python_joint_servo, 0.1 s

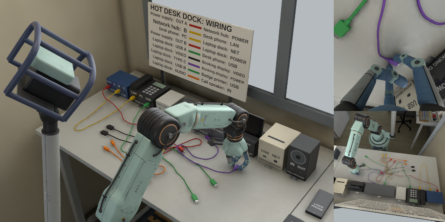R joints 11 21 82 3 62 -9, 553 -96 18, 3 -1 -100, 100 -5 3, 29, tips 0 28 102, 17 9 146, -17 9 146. Torso joints 41. Base. Camera -501 -759 1179, 59 56 -58, 65 -76 -7
arm.servo_j([0.184, 0.364, 1.426, 0.049, 1.079, -0.152])
arm.gripper.move(0.029)
arm.move_thumb(0.000, 0.028, 0.102)
arm.move_index(0.017, 0.009, 0.146)
arm.move_middle(-0.017, 0.009, 0.146)
torso.move(0.041)
base.move(0.000, 0.000, 0.000)

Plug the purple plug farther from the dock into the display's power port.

arm.servo_j([0.183, 0.367, 1.433, 0.049, 1.068, -0.152])
arm.gripper.move(0.028)
arm.move_middle(-0.017, 0.010, 0.146)
